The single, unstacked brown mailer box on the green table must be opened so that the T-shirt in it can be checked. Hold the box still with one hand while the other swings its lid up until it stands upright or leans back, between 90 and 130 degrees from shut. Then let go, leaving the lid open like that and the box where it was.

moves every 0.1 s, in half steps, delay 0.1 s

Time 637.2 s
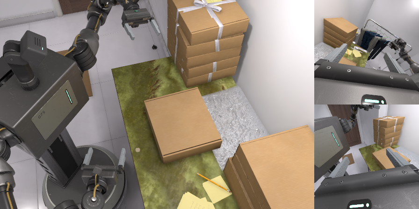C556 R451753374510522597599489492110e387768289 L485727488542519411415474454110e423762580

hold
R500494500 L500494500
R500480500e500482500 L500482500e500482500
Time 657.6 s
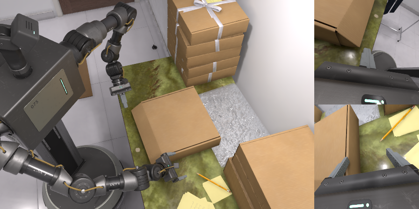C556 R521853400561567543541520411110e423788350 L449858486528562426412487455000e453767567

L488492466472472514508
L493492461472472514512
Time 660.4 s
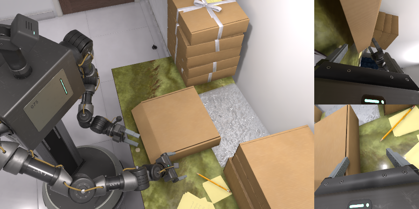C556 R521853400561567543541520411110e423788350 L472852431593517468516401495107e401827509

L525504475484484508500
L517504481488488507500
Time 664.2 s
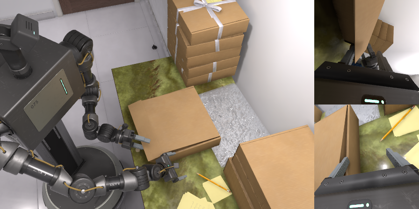C556 R521853400561567543541520411110e423788350 L484844423596516477517402507056e405830498

L502502500500500502495
hold
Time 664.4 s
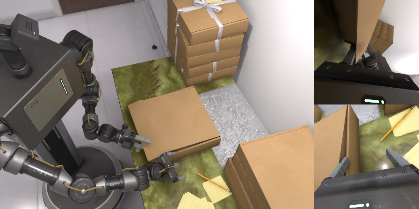C556 R521853400561567543541520411110e423788350 L484844423596516477518402507051e405830498

L502502500502500500495
L504502499
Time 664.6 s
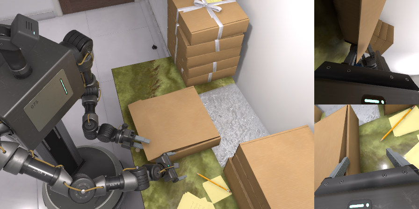C556 R521853400561567543541520411110e423788350 L484844423596516477518402506046e405830498

L504502499500500500495
hold
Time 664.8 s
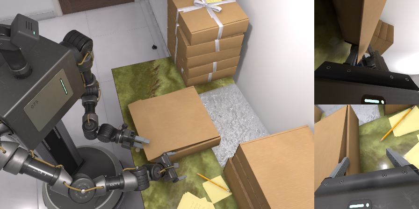C556 R521853400561567543541520411110e423788350 L484844423596516477518402506041e405830498

L504502501500500502495
hold
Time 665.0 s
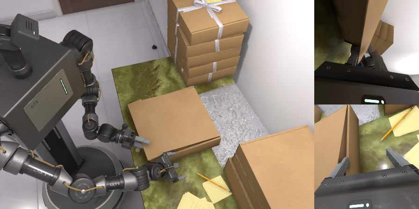C556 R521853400561567543541520411110e423788350 L484844423596516477518402506036e405830498

L504502499500500500495
hold
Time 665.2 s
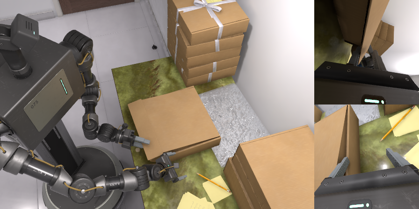C556 R521853400561567543541520411110e423788350 L484844423596516477518402506031e405830498

L502502499500500500495
hold
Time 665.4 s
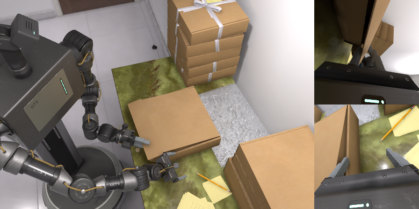C556 R521853400561567543541520411110e423788350 L484844423596516477518402506026e405830498

L502502500500500500495
hold
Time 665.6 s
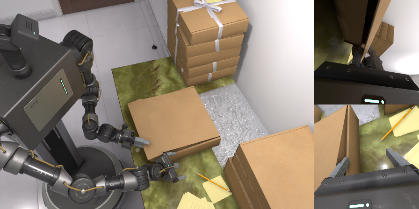C556 R521853400561567543541520411110e423788350 L484844423596516477518402506021e405830498

L504502499500500500495
L504502499
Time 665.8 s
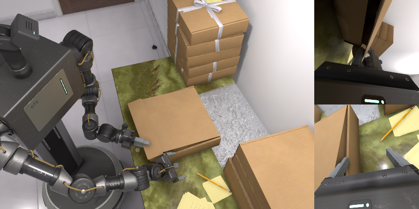C556 R521853400561567543541520411110e423788350 L484844423596516477517402507017e405830498

L504502499500500502495
hold
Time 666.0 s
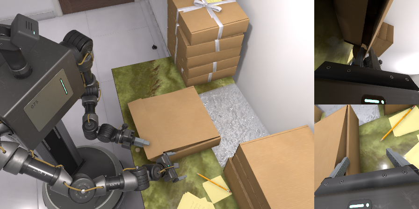C556 R521853400561567543541520411110e423788350 L484844423596516477518402507012e405830498

L504502501500500500497
L504502501502500500494
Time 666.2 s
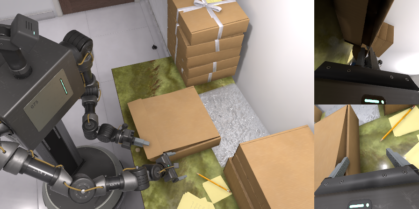C556 R521853400561567543541520411110e423788350 L484844423596516477518402507008e405830498

L506494501502500500492e508500500
L506484499
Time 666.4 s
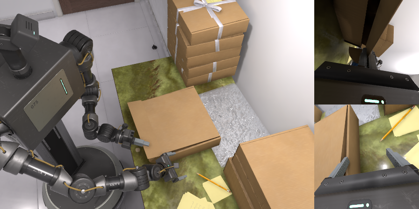C556 R521853400561567543541520411110e423788350 L484844423596516477518402506002e405830498

L506478501500500498500
L506480499
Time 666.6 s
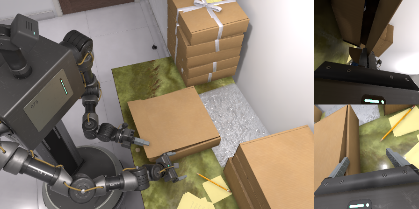C556 R521853400561567543541520411110e423788350 L484842423596516477518402506002e406830498

L508482500
L508480500e488500497
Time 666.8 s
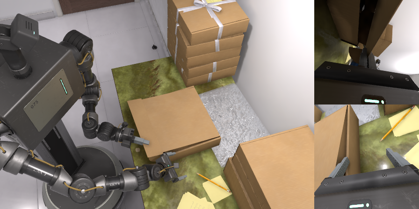C556 R521853400561567543541520411110e423788350 L484840423596515477517402506002e406830498

L508474502500500498500e479498495
L510468502503500497500e482498496
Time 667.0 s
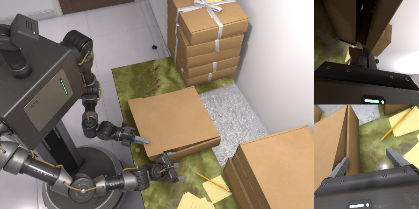C556 R521853400561567543541520411110e423788350 L485837423596515477517402506002e404830498

L514456503
L518446504503500495500
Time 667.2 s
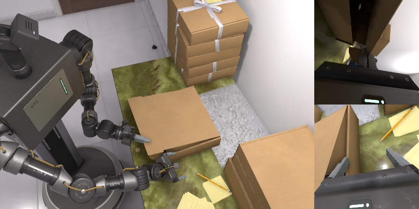C556 R521853400561567543541520411110e423788350 L485833423596514477516401505002e403829497

L525436506505500489500
L531428507506500483500
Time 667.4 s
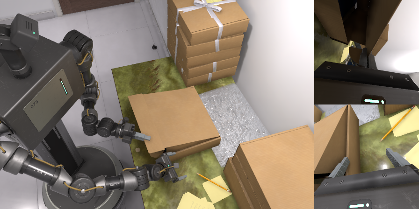C556 R521853400561567543541520411110e423788350 L487827424597512477513401504002e404830497

L538428511507500479500
L542430512508500475500
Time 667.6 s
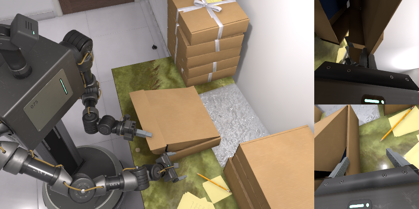C556 R521853400561567543541520411110e423788351 L490820425597506477507400502002e407830497

L548434514510500474500
L554436517510500474500
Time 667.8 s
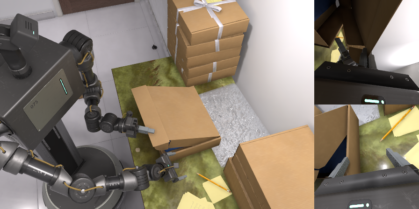C556 R521853400561567543541520411110e423788351 L493813426597498477498400499002e410830498

R497530495 L557438518510500476500
L561440519507500481500e566496516
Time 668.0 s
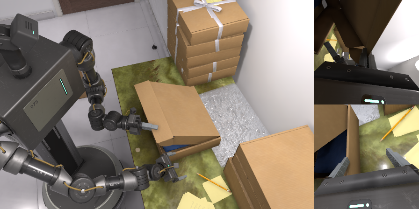C556 R521853400561567543541520411110e423788351 L498807428597490477489401496002e416830500

L565440520505500489500e568494510
L569440523e568492506
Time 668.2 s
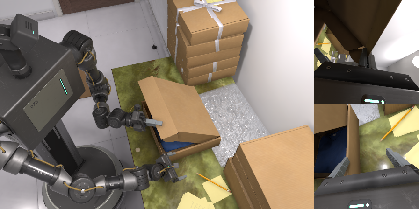C556 R521854400561567543541520411110e423788350 L503801430596486477484401494002e422829501

L571442523499500504500e566490499
L573442524498500508500e567488494
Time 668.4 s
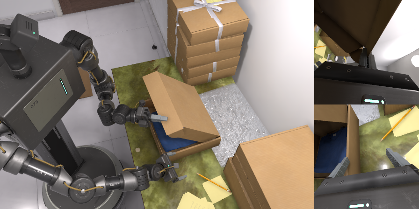C556 R521853400561566543541520411110e423788350 L510794432596486477484401494002e428828502

L574446524497498512500e571486488
L578450527497498514500e573484487
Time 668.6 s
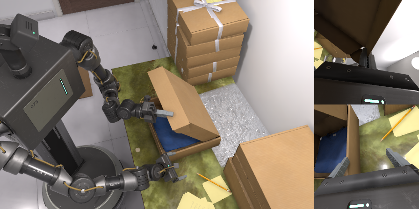C556 R521853400561567543541520411110e423788351 L516789434597489477487401495002e435827501

L580452527494498515500e577480488
L584456528494498517500
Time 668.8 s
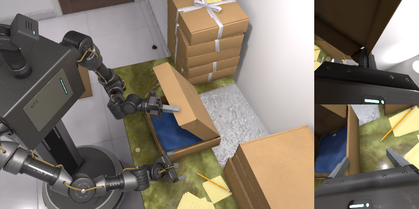C556 R521853400561566543541520411110e423788351 L523784437597492477491400497002e443825501

L586460529493498519500
L586466529493498519500
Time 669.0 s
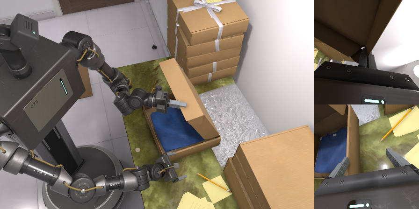C556 R521854400561567543541520411110e423788350 L531779439597497477497400499002e451822501

L588470529493498521500
L588474529493498521500
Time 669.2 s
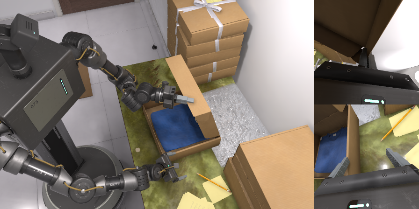C556 R521854400561567543542520411110e423788350 L539776442597503477503400501002e459817503

L584478528492498523500
L578482527493498521500
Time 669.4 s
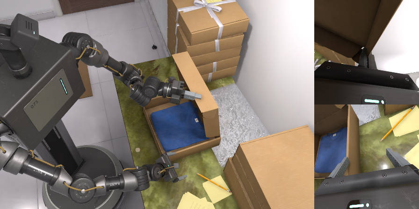C556 R521854400561567544542520411110e423788350 L546773445597509477511401504002e467811508

L570486525493498519500
L561492521494498517500
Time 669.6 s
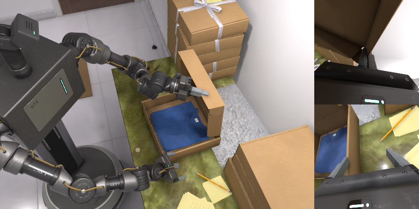C556 R521854400560567544542520411110e423788350 L553772447596516476517402506002e473803516

L551494518494500515500e519462540
L546494515495500513500
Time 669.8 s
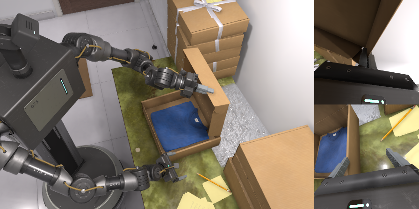C556 R521854400560567544542520411110e423788350 L557771449595520476523403508002e475799521

L546496515496498516500
L550496516494498517500
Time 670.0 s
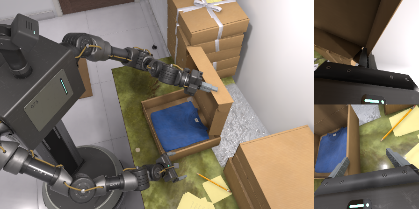C556 R521854400561567544542520411110e423788350 L562770450594524476527404509002e476800518

L557498520493498519500e529506414
L555498519493498519500e539482433
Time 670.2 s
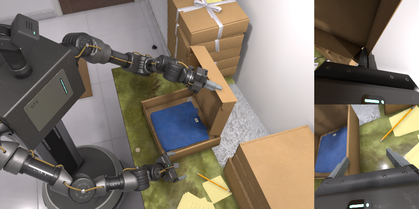C556 R521854400561567544542520411110e423788350 L566770452592530475533406512002e478802509

L551500518493498519500e541472448
L540500514494498515500
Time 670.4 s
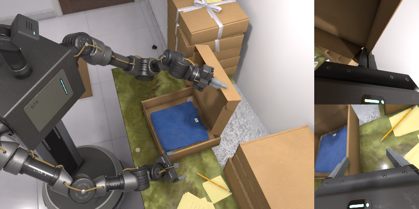C556 R521854401560567544542520411110e423788350 L571770454590535474540409514002e482799503

L528502511497498512500
L517500506
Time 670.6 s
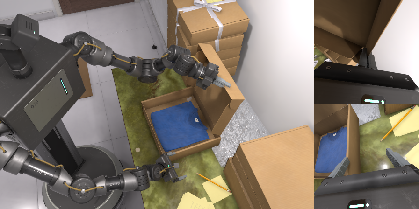C556 R521854401560567544542520411110e423788350 L574770455588539474544411515002e485797500

hold
L506502501
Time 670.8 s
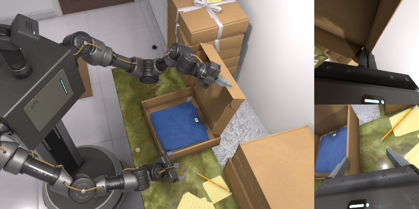C556 R521854401560567544542520411110e423788350 L575770455588540474545412516002e485796499

hold
hold
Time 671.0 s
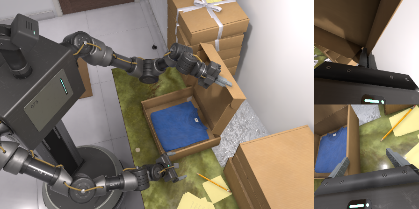C556 R521854401561567544542520411110e423788350 L575770455588540474544412516002e485796499

L504502501500500500520
hold
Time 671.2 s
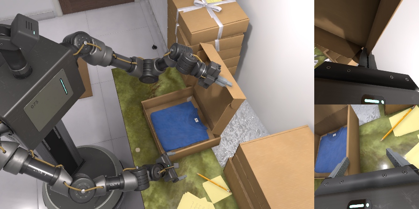C556 R521854401561567544542520411110e423788350 L575770455588540474544412516002e485796499

hold
hold
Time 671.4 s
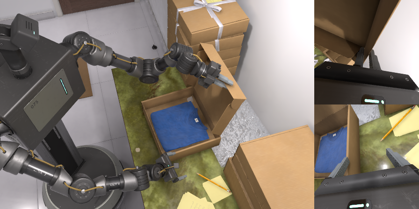C556 R521854401561567543541520411110e423788350 L575770456588539474544412516022e485796499

L504504499502498500522
R499528494
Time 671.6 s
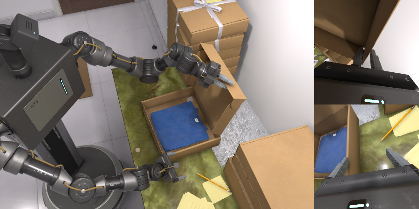C556 R521854401561567543541520411110e423788350 L575770456588540474544412516036e485796499

L504504499500500500500
L504504499
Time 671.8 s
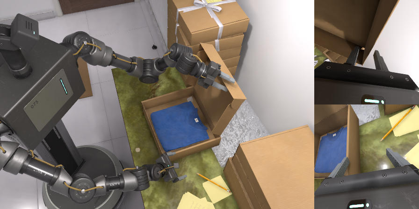C556 R521854401561567543542520411110e423788351 L575770456588540475544412516044e485796499

L504504499500500500506
L500502498
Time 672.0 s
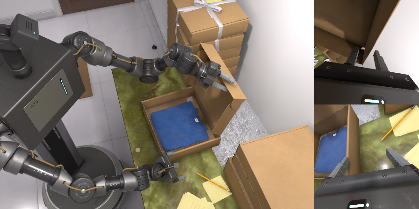C556 R521854401561567543542520411110e423788351 L575770456588539474544412516050e485796500

L494498499
L482492496
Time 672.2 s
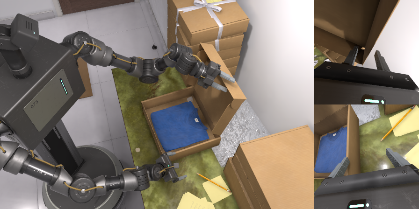C556 R521854401560567543542520411110e423788351 L574770456588539475544412516050e485797499

L473484493e513488470
L467478492500500500500e529460517
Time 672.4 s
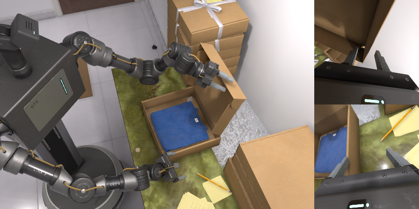C556 R521854401560567543542520411110e423788351 L571768455588539474544411516050e486796496

L467474492e544412599
L467484498e543380646
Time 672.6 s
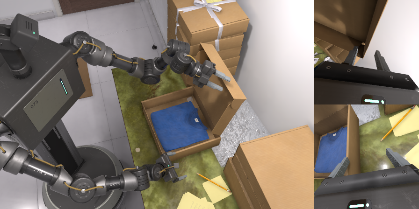C556 R521854400560567544542520411110e423788351 L567765454589538474543411516050e490790502

L468492503e535372636
L475500502e520402589
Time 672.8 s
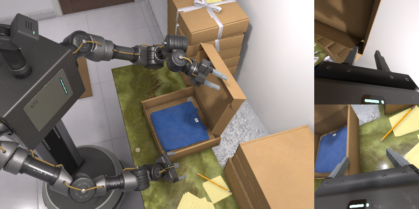C556 R521854401561567543542520411110e423788351 L564763454589538475543411516050e493778516

Le510444544
hold
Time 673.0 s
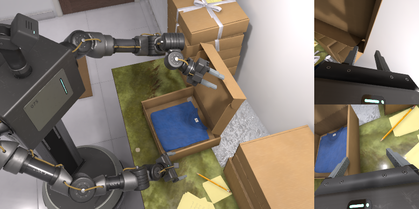C556 R521854401561567543542520411110e423788351 L562763454589539475543411516050e494771521

hold
hold
